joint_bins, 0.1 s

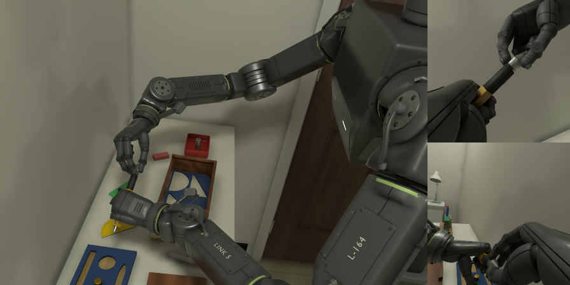R joints 40 22 -48 79 97 -50 -27, 520 35 990, -25 59 -77, 59 72 36, 9, tips 13 28 104, 20 49 105, 5 49 105, -8 33 50, -18 33 45. L joints 18 33 -55 95 -48 -27 115, 546 73 913, 53 -49 -69, -82 -10 -57, 17, tips -11 -5 100, 17 -35 53, 4 -35 55, -8 -32 46, -18 -31 47. Torso joints 839. Base. Camera 338 636 1516, 3 -82 -57, -99 -12 12

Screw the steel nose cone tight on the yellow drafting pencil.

130 132 121 130 125 133 178 0 128 128 128 128 128 128 128 128 128 128 129 127 128 128 128 128 128 128 129 129 128 127 57 128 128 128 128 128 128 128 128 128 128 128 128 128 128 128 127 128 128 128
